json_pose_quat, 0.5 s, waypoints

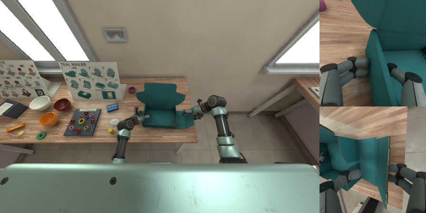R 469 -199 64, 10 45 -89, -4 -89 -45, 45, tips 0 -31 130, 12 31 131, -12 30 130. L 518 106 22, 69 -38 -62, -29 -93 24, 14, tips 0 15 128, 12 -16 128, -12 -16 129. Base. Head 0 57. Camera 120 -1 738, 54 0 -84, 0 -100 0
{"right": {"position": [0.469, -0.199, 0.064], "rotation": [0.233, -0.971, 0.030, -0.045], "gripper": 0.045, "thumb": [0.000, -0.031, 0.130], "index": [0.012, 0.031, 0.131], "middle": [-0.012, 0.030, 0.130]}, "left": {"position": [0.518, 0.106, 0.022], "rotation": [0.172, 0.895, -0.087, 0.403], "gripper": 0.014, "thumb": [0.000, 0.015, 0.128], "index": [0.012, -0.016, 0.128], "middle": [-0.012, -0.016, 0.129]}, "base": [0.000, 0.000, 0.000], "head": [0.000, 1.001]}

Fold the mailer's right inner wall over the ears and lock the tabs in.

{"right": {"position": [0.475, -0.131, 0.118], "rotation": [0.396, -0.915, 0.009, -0.078], "gripper": 0.044, "index": [0.012, 0.030, 0.130]}, "left": {"position": [0.517, 0.105, 0.016], "rotation": [0.172, 0.890, -0.089, 0.413], "gripper": 0.015, "thumb": [0.000, 0.016, 0.128], "middle": [-0.012, -0.017, 0.129]}}
